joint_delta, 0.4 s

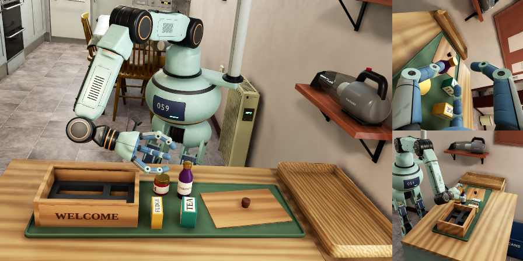R joints 4 68 72 64 92 -91, 480 190 862, -34 92 -21, 78 40 49, 58, tips 0 -37 147, 32 18 147, -32 18 146. Torso joints 285. Base. Camera 1280 524 1365, -86 -28 -43, -36 92 13

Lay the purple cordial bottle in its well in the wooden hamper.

R479502534516473474489t500507500i494496500m505497500 B500500500
